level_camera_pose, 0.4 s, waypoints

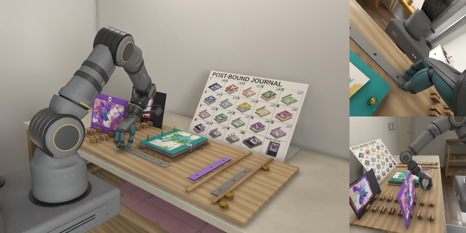R -154 396 965, 0 100 0, -63 0 -77, 11, tips 13 26 104, 18 49 105, 3 51 105. Base. Camera 1254, 1 28 96, 100 -5 0
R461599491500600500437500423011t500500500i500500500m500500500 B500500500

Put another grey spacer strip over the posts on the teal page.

R457599488500600500437500423000t501505499i500497499m500498499
